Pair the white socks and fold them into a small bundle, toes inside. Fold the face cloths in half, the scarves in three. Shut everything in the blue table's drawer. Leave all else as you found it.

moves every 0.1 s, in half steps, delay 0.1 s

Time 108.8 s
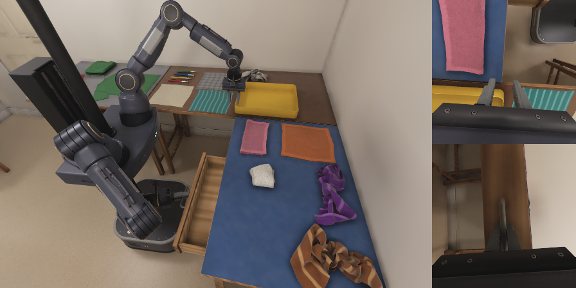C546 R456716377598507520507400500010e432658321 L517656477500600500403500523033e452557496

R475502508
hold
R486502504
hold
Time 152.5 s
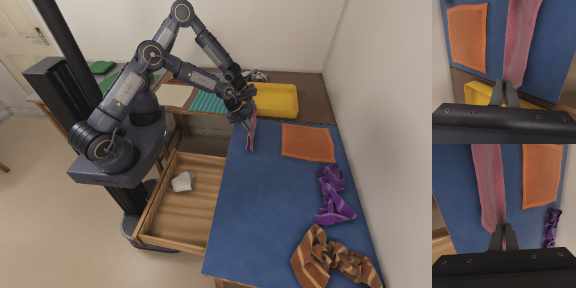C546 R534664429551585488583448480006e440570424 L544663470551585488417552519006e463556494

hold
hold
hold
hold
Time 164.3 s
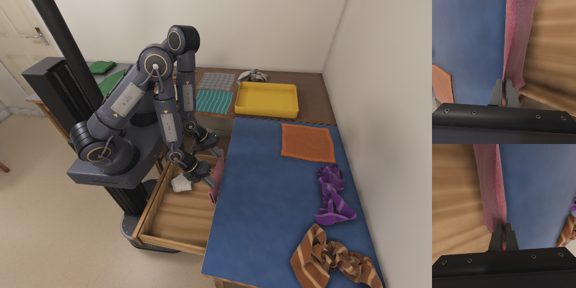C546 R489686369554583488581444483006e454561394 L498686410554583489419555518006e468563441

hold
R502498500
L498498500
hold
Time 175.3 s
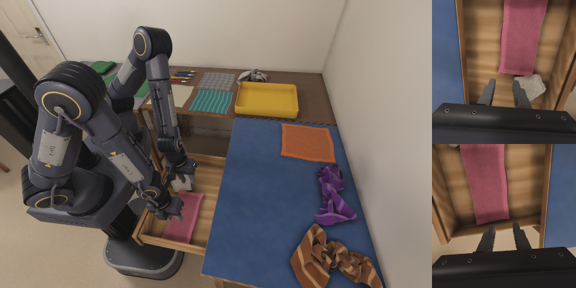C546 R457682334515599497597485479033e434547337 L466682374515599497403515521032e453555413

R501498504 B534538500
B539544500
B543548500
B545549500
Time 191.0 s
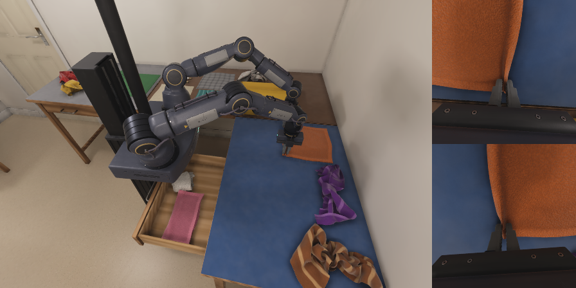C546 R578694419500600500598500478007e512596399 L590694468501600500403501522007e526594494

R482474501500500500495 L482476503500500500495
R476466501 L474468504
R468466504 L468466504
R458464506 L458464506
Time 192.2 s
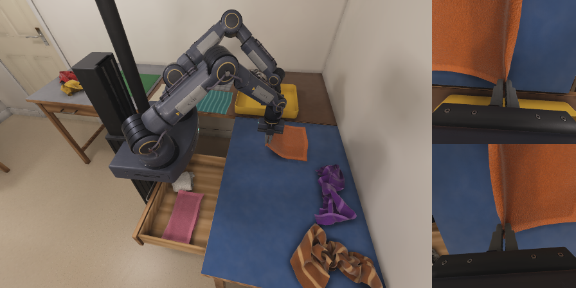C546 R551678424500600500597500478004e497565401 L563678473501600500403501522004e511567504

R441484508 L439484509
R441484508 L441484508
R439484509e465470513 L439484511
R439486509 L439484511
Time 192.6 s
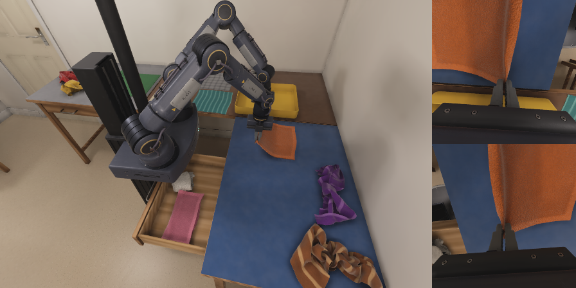C546 R539674426500600500597500478004e490558402 L551675476501600500403501523004e503560506

R437486511 L439486509
R439486509 L439486509
R439488509 L437486509
R437490509 L437488511
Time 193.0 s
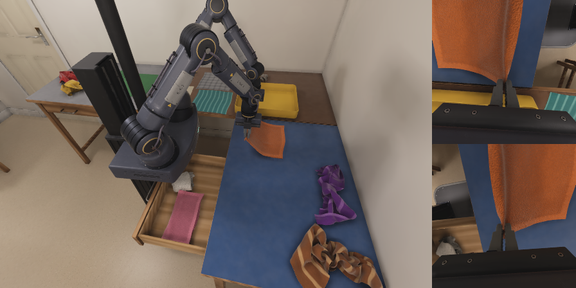C546 R527672428500600500598500478004e482552404 L538672478501600500403501522004e495553508

R439490509 L439490509
R443492508 L445492508
R450494507 L450494507
R458496506 L458496506
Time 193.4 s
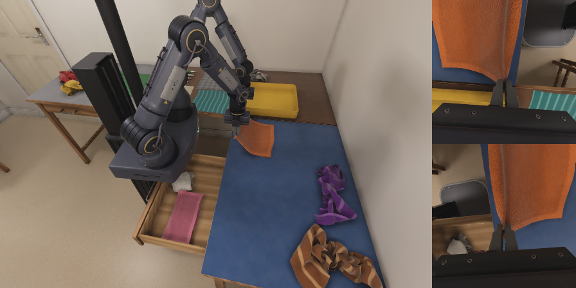C546 R515670430500600500598500478004e476547405 L527670480501600500403501522004e488548508

R466496505 L466496505
R474498504 L474496504
R480498501 L480498501
R488498500 L488498500
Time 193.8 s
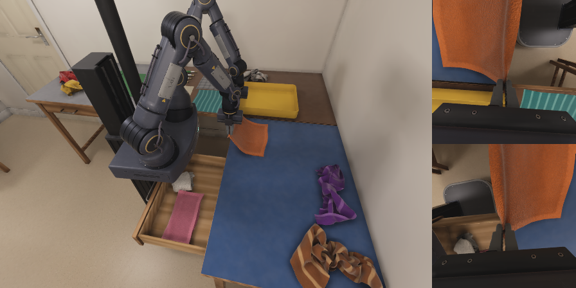C546 R508670431500600500597500478004e473546405 L520670481500600500403501522004e485546509

hold
hold
hold
L500498498
R501500496500500502500 L504498497500498502500
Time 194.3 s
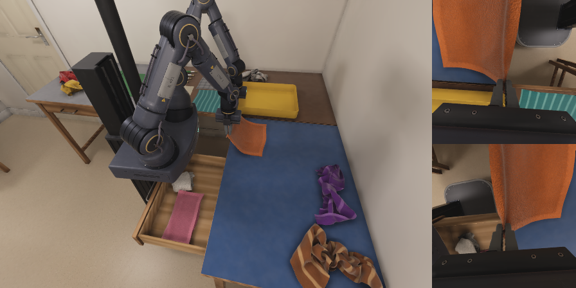C546 R508670431500600500598500478004e472546405 L519670481500600500403500522004e485546509

R505500495501500504500 L509500495501498504500
R511500492501500506500 L517500490503500506500
R515502490503500508500 L522500487503502508500
R520504487503500510500 L528502486503500510500
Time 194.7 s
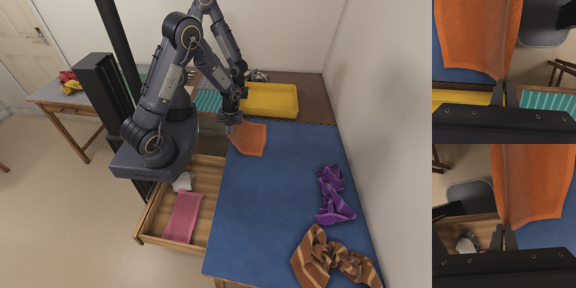C546 R510670431497600500597503478004e476547403 L522670480497600501403497522004e489548508

R526504486503500510500 L534502485504500512500
R528504486504500512500 L538502483504500512500
R530504486504500514500 L538502484504500512500
R532504485504500514500 L537504487504498514500e544536498
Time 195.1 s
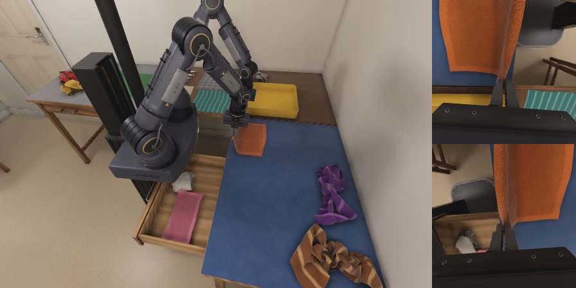C546 R515671428489599503597512478004e484551398 L530671477489599503403488522004e497554506

R535506487504500516500 L537504487504500516500e546540496
R535506489505500518500 L535506489504500516500e547540487
R537506489505500518500 L537506489505500518500
R537508489505500518500 L537508489505500518500
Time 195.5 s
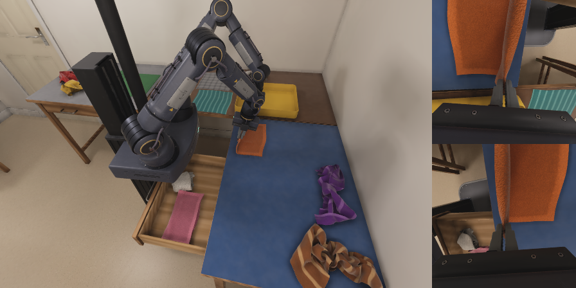C546 R523672426477597506595524478004e493558394 L538672475478597506405477521004e507562504

R535510489505500518500 L535510489505500518500
R533514489505500520500e542552494 L533514491505500518500
R531518490505500518500 L531518490505500518500
R529526490505500518500 L529524490505500520500
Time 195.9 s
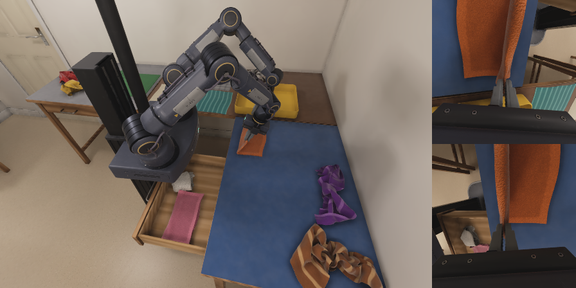C546 R531675424464593509591537479004e501568393 L546675473465593508409464520004e516572500

R525528492506500517500 L525528492506500517500
R523530493506500517500 L523530493506500517500
R521532493505500518500 L521532493504500516500
R517536494504500516500 L517536494504500516500
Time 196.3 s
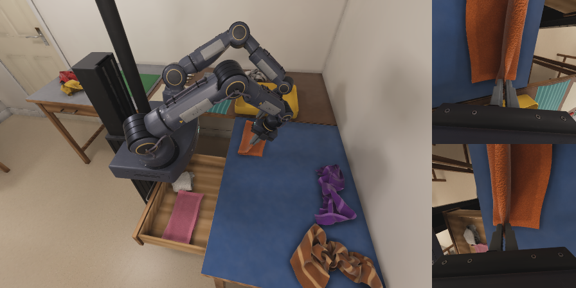C546 R537681422453588512585548481004e509582391 L552681471453587512415451519004e524585493

R513538494504500514500 L514536496504500514500
R509532495503500508500 L510532497503500508500
R506528497501500504500 L506528497501500504500
R502522498500500502500 L502522498
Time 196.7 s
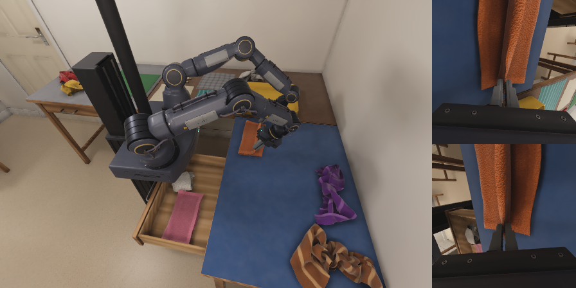C546 R540688421446583514581556482004e513593391 L555689471446583513419444518004e528595489

R500516498 L500516498
R500508498 L500508498
hold
hold
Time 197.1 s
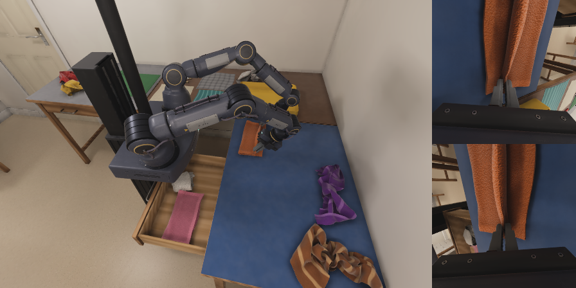C546 R540691421445583514581556482004e513596391 L555691470445583513419444518004e528598488

hold
R496498499500500500510 L500498500500500500510
R498496498500500498515 L500496500500500498515
R500496498497500494500 L500494498499500494500
R499496496496500488517 L500494498498500488517
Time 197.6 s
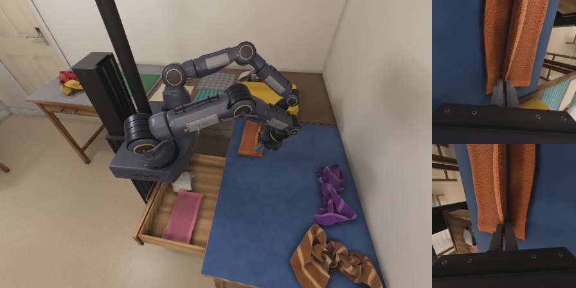C546 R541691421446583514581556482004e513594391 L555691470446583513419444518004e528597489

R500496498495500482500 L502496498495500480500
R504496497495500477500 L504498497494500475500
R508498497492500473500 L507498495492500473500
R513498494492500473500 L511498494492500473500
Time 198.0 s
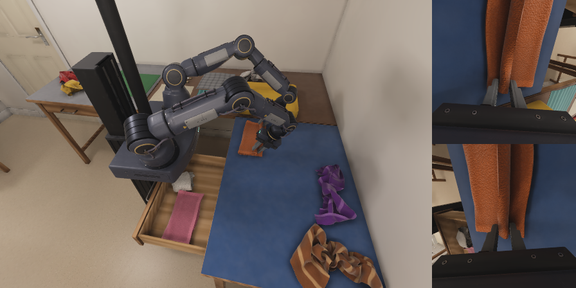C546 R541691421458590511588544480021e510586392 L556691470458590511412457519021e525589493

R518498495494500475500 L518498495494500475500
R519498493495500478500 L519498493495500478500
R519496493495500482500 L521496493495500482500
R519492493496500484500 L519490493496500484500
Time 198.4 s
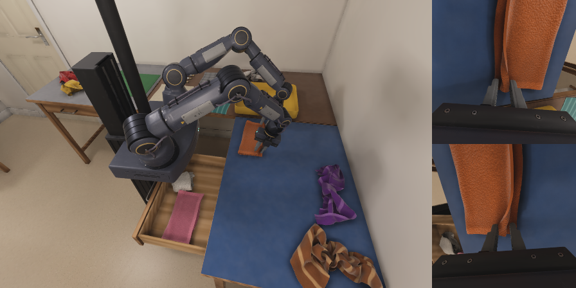C546 R545691420474596507594527479021e507580394 L560691469474596506406473521021e523584496

R519484493496500486500 L517484494496500488500
R517478494496500488500 L515478494496500488500
R513472494496500484500 L513472494496500484500
R508466497495500480506 L510466497495500480506
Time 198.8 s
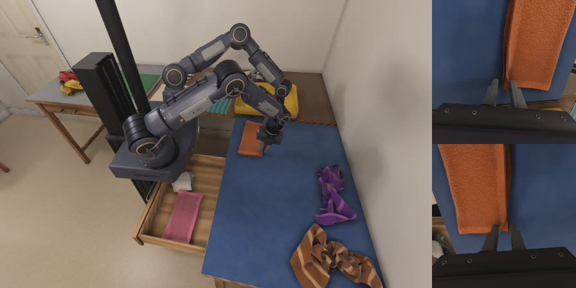C546 R550688419483598504596517478021e505575395 L564688468483599503404483522021e521579497

R500462498495500478500 L500462498495500478500
R496460499495500478512e462452519 L494458499495500478512
R486464502495500478500 L486464502495500478500
R480472503495500480500 L480472505495500480500
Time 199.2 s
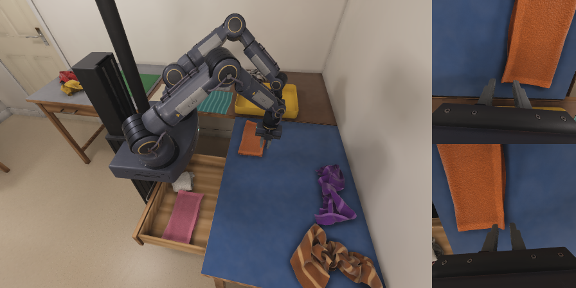C546 R550680419498600500597502478024e497565399 L565680468498600500402498522033e514569500

R484484502496500488500 L484484502496500488500
hold
hold
hold
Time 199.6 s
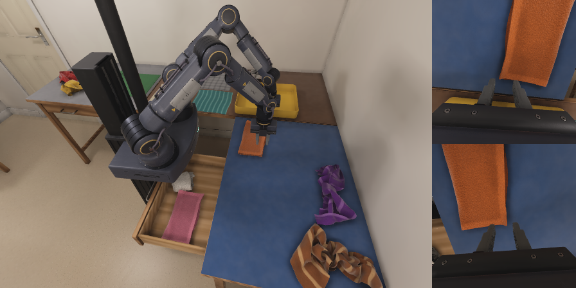C546 R548677420506600498597494478033e494562401 L562677468506600498403506522033e511566502

hold
hold
hold
R492498501500500498500 L490498499500500498500
R482498505499500494500 L480498501499500494500
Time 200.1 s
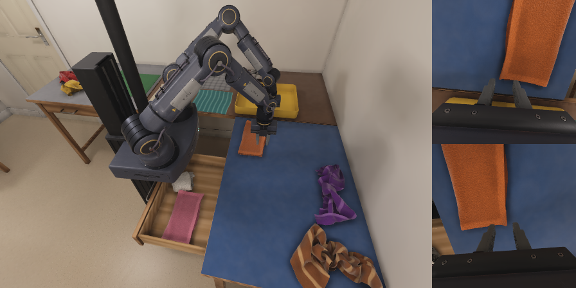C546 R548677420506600498597494478033e493561401 L562677468506600498403506522033e510565502

R473498508499500492500 L470498500499500492500
R467500511499500490500 L462498499499500490500
R460500514496500486500 L452500501498502486500
R452500517496500484500 L446500504498502484500
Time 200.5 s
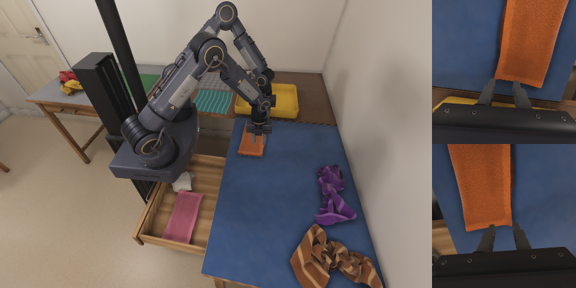C546 R542677422512599497597488478033e488558406 L556677469512599497403512522033e506560502

R446500518495500482500 L442500502497500482500
R450502515495502482500 L444502502497500480500
R463502511498502484500 L457502498496502484500
R477502507498500488500 L471500498497502490500e491482467
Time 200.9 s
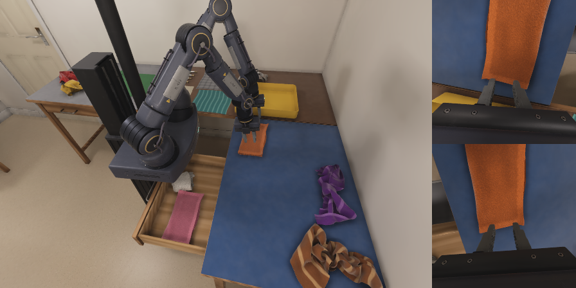C546 R532678426524597494594475478033e477555417 L544678470525597494406526523033e500551494

R483502506499500492500 L482502501499500490500e497488466
R483502506497500492500 L480502501e497490468
R482502505497500492500 L471506498499500496500e498502512
R480502505499500490500 L472504500499500492500e498518569
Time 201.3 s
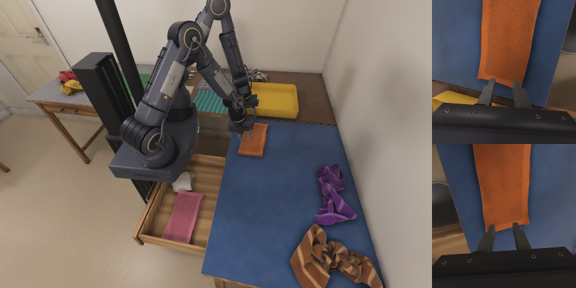C546 R529679427530595492592469478033e471556423 L540679470530595493408531523033e499550491

R477504507498502484500 L474506502496500484500e499538607
R473508510495502478500 L474506502495502477500
R475514508493502477500 L476510499494502473500
R484516504494502475500 L487512496494502473500
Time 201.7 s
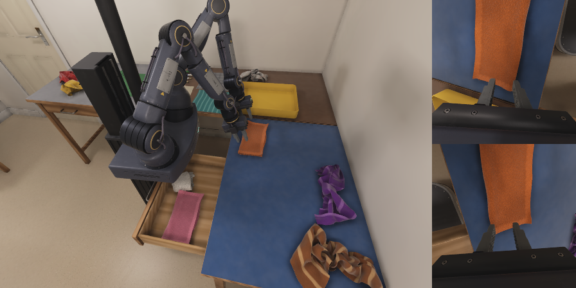C546 R524680429542590490588457478033e458561436 L534680470541591490412542523033e499560513

R494522499497500480500 L495520493495500480500
R498532498 L497532494497500490500
R500534498 L500534498e519556532
R498528498 L500528500e510548529
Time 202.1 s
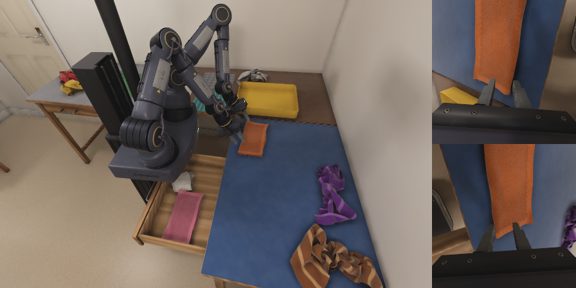C546 R523686429551585488583447479033e452570445 L533686470551585487417552521033e504573522

R498514498 L498514500e503528518
hold
R498500498
hold
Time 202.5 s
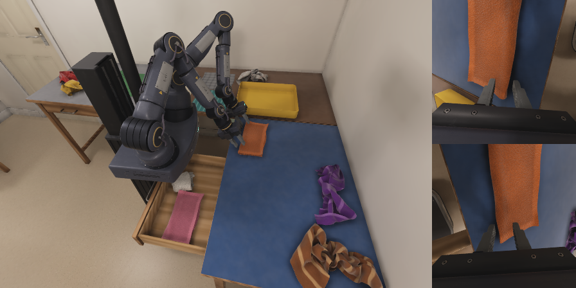C546 R523689429551585488583448479033e453572446 L534689470551585487418552521033e504576524

hold
R498500500 L498500498
R498504500 L500504498
R500508500500502500500 L500508498
R500510498 L502510498
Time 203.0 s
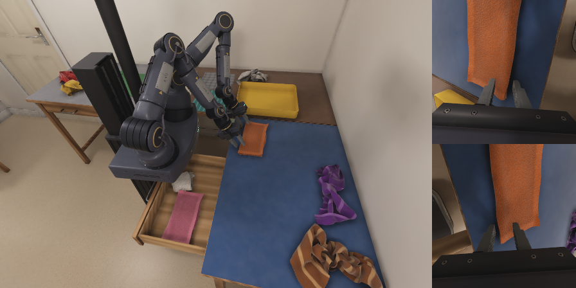C546 R523690429551585487583448479033e453573446 L534690470551585487417552521033e505578524

R500508498 L502508498
R500506500 L500506498
R500504500
L498500498
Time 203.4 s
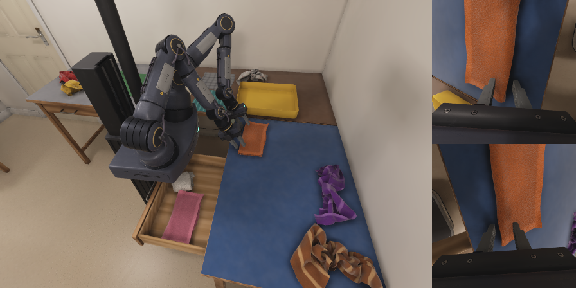C546 R523691430551585487582448478033e454575447 L534691470551585487417552521033e506579524

hold
hold
R501498496 L504498497
R507498495498500500494 L509498495500502500494
R509500495 L511498494
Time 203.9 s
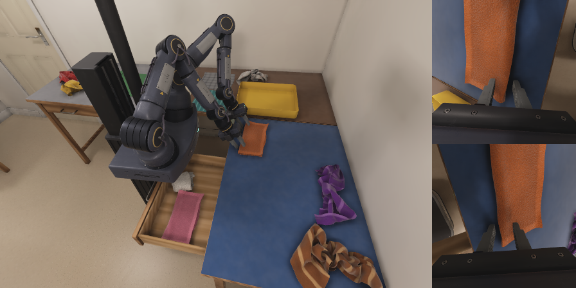C546 R524691429551585487583448479033e455575447 L535691469551585487418552521033e506579524

R509500495500500500488 L510500497500500500488
R509500495 L510500497
R510500497502500500494 L507500495500500500491
R508502497 L507502495
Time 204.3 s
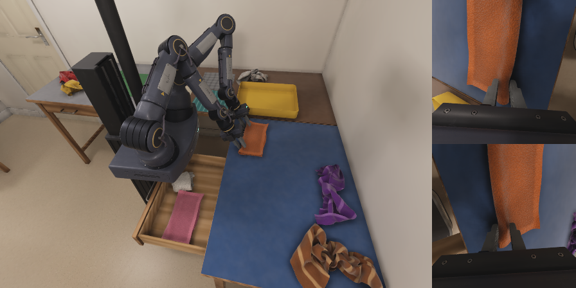C546 R526692428550585487583448479016e457575446 L537692469551585487417552522015e507579523

R506502497500500500492 L506502497500500500492
R506502497500500500492 L506502497500500500492
R503502495 L504502497
hold
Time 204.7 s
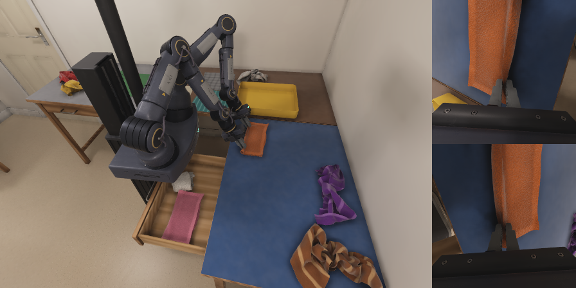C546 R528692428550585487583448479007e459575446 L539692468550585486417552522007e508580522

R498502498 L498502500
R496502499 L496502501
R496502499
R496502499
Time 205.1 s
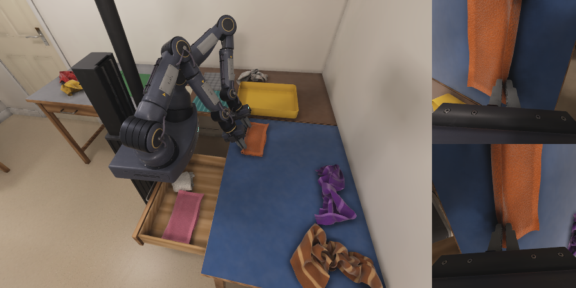C546 R528693428550585487583448479007e459576446 L539693468550585487417552522007e508580523

L498500498
hold
hold
R498494498 L498494498
R500488498 L498488498
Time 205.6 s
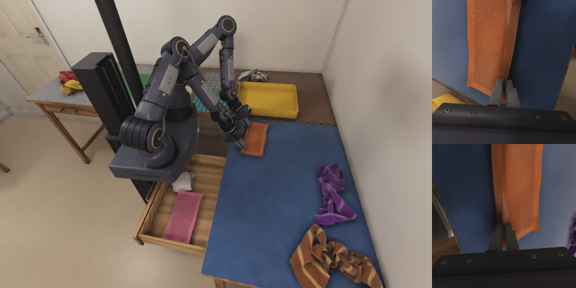C546 R528693428550585487583448479007e459576446 L539693468550585487418552522007e508580523

R502480498 L500480498
R504472497 L502472498
R506464497498500498500 L504464497
R507458495 L506458497500498500500
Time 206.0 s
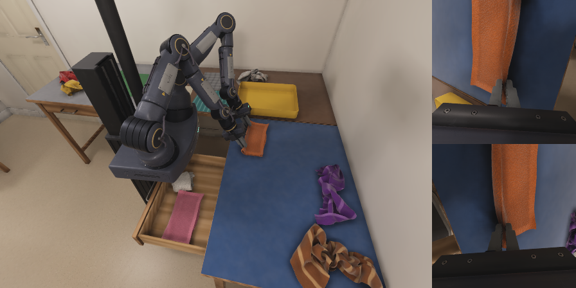C546 R529689428550585487583448479007e458571444 L539689468550585487417552522007e505574521

R509454491500498500500 L507452493
R512450486 L510448486
R516448482 L514448482
R515448480 L515448480502498500500
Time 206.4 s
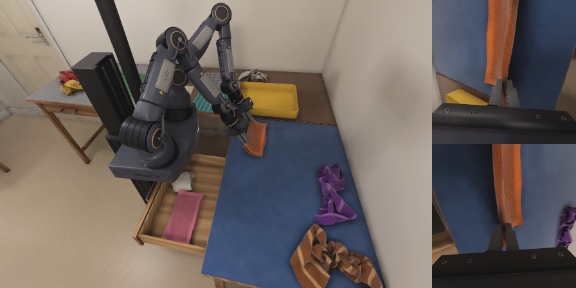C546 R531679426551585487583448480007e458563437 L541679466550585487417552521007e500563516

R510452474 L510452474
R510454470500498500500 L508452471
R507456465 L503456467500498500500
R504458459500498498500 L501460462
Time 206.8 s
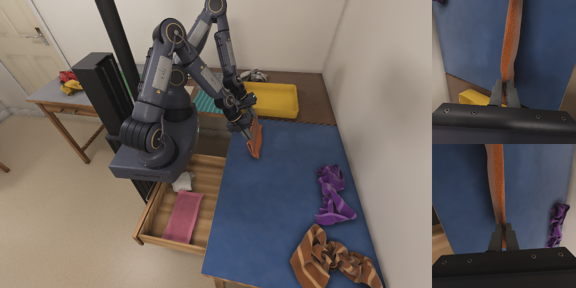C546 R534669421551585488583448480007e459554429 L544669461550585488417552520007e496553508

R502464455 L498466456500498500500
R501468453500498500500 L497468452500498498500
R499474450 L497472450
R496478446500498500500 L495476448500498500500
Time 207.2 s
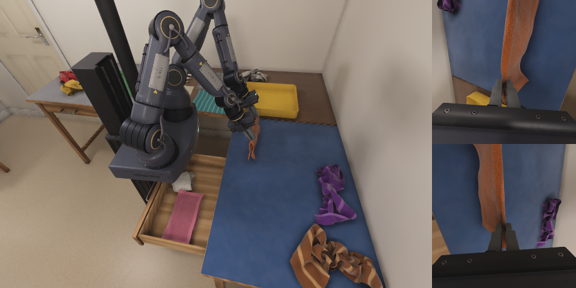C546 R535662412551585488583448481007e459547420 L544662452551585489417552519007e495550501

R494482446 L492484447
R492488445 L490488445500498500500
R492492445 L490492443
R492494443 L490494443
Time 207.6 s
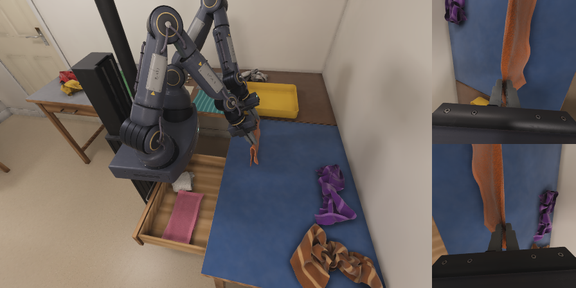C546 R534659401551585489583448482007e461543412 L543659441551585489417552518007e498549495

R490496441 L490496443
R488496443 L490496443
R490496445 L490496443
R490496445 L492496443
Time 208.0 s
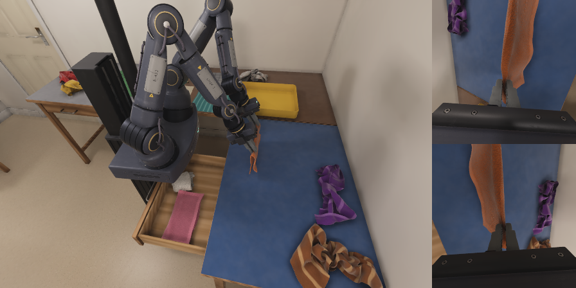C546 R532658389551585489583448482007e463540404 L541658429551585489417552518007e502551487

R491496449 L491498451
R491498453 L492498455
R493498463 L493498463
R494498471 L494498471
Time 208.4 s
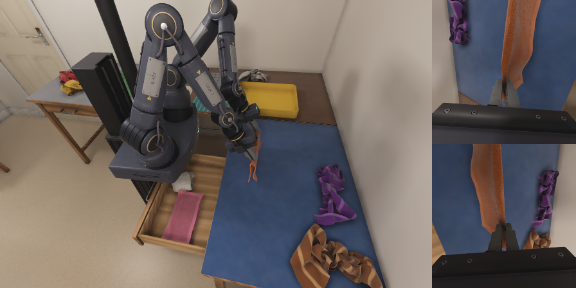C546 R531658378551585489583448482007e465539397 L539658419551585489417552518007e505553480

R495498478 L495498478
R496498484 L496498484
hold
hold
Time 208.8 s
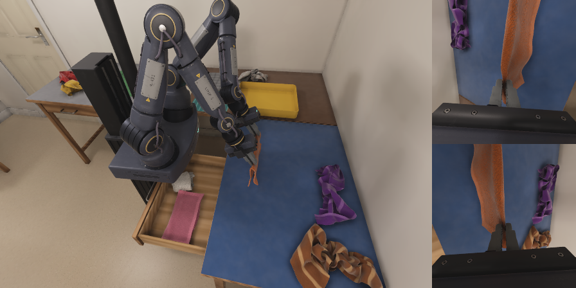C546 R530658374551585489583448482007e466538394 L539658414551585489417552518007e506554477

hold
hold
R498500500500498500500
hold
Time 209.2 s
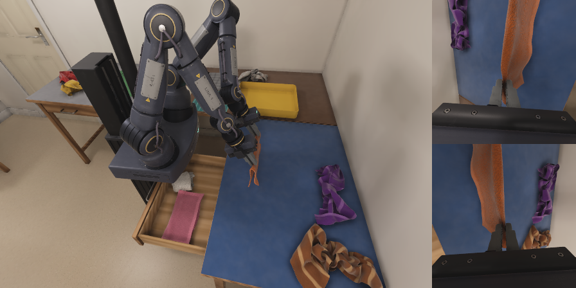C546 R530658374551585489583448482007e466538394 L539658415551585489417552518007e506554477

R498498498 L498500502
hold
hold
hold
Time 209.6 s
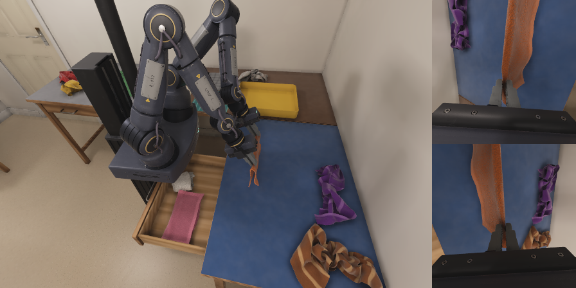C546 R530658374551585489584448483007e466538393 L539658415551585489417552518007e506554477

hold
hold
hold
hold
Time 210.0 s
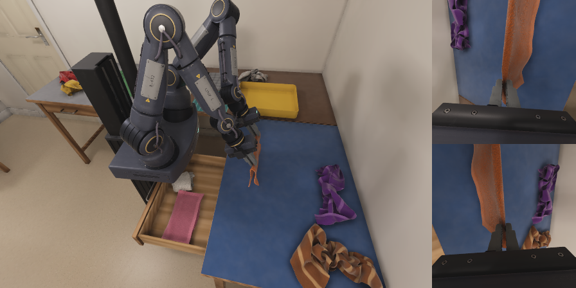C546 R530658374551585489583448483007e466538393 L539658415551585489417552518007e506554477

hold
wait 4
B498497500
B492491500
B484481500
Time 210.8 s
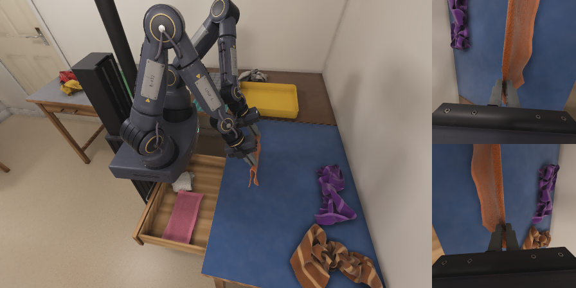C546 R530658374551585489584448483007e464538392 L539658414551585489416552518007e505554476

R493498497 B476472500
B469463500
B463457500
B459452500
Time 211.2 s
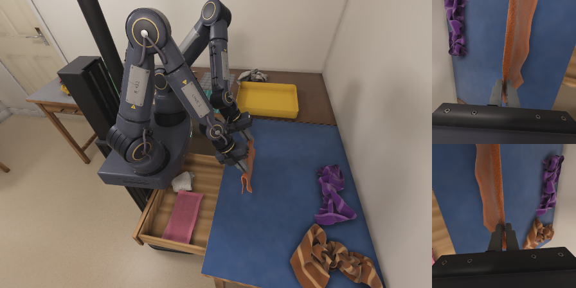C546 R517658363551585489584448483007e450538379 L526658403551585489417552518007e490554463

B457450500
B457449500
B457449500
B461453500
